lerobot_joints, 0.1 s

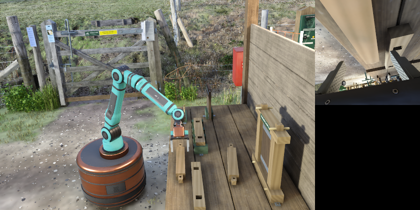R joints 10 19 99 -49 46 85, 858 -260 98, 29 -60 -75, 90 43 1, 88. Base. Camera 1536 -1554 1011, -49 78 -38, 86 50 -8
{"j1.pos": 9.8, "j2.pos": 18.8, "j3.pos": 99.3, "j4.pos": -49.0, "j5.pos": 45.8, "j6.pos": 85.4, "grip.pos": 80, "forward.pos": 0.0, "left.pos": 0.0, "turn_left.pos": 0.0}

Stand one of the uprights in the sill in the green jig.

{"j1.pos": 9.8, "j2.pos": 19.1, "j3.pos": 99.6, "j4.pos": -49.7, "j5.pos": 45.5, "j6.pos": 85.7, "grip.pos": 80, "forward.pos": 0.0, "left.pos": 0.0, "turn_left.pos": 0.0}
